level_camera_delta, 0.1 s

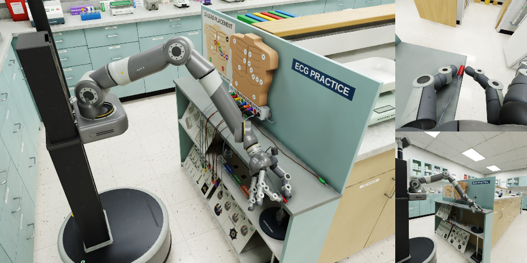R 289 789 748, 45 50 -74, -83 -5 -55, 16, tips 0 -21 176, 30 124 157, 0 18 178, -30 124 157. Base. Camera 1580, -1 56 83, 100 2 0

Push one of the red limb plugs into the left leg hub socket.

R499502498503502494501t500500500i500500500m500500500r500501500 B500500500
